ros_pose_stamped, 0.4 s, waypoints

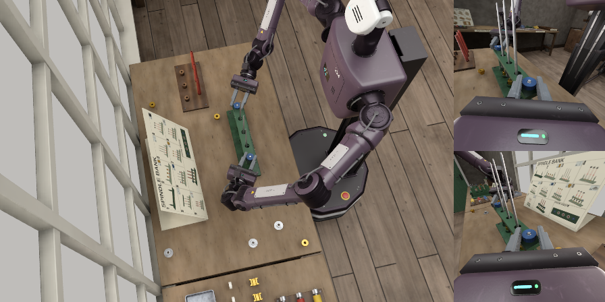R 452 -119 128, 53 82 -21, 84 -54 0, 34. L 451 122 127, -53 -82 -20, -84 55 0, 29. Base. Camera 646 771 1744, -6 -39 -92, -98 21 -2
right_pose: {position: {x: 0.4517, y: -0.1192, z: 0.1283}, orientation: {x: -0.682, y: -0.374, z: -0.551, w: 0.302}}
right_gripper: {position: 0.0335}
left_pose: {position: {x: 0.4514, y: 0.1215, z: 0.1267}, orientation: {x: 0.371, y: -0.682, z: 0.300, w: 0.555}}
left_gripper: {position: 0.0286}
base: {forward: 0.0000, left: 0.0000, turn_left: 0.000}

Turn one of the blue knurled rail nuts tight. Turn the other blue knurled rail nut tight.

right_pose: {position: {x: 0.4513, y: -0.1199, z: 0.1282}, orientation: {x: -0.684, y: -0.371, z: -0.552, w: 0.300}}
right_gripper: {position: 0.0481}
left_pose: {position: {x: 0.4512, y: 0.1213, z: 0.1270}, orientation: {x: 0.371, y: -0.682, z: 0.300, w: 0.555}}
left_gripper: {position: 0.0476}
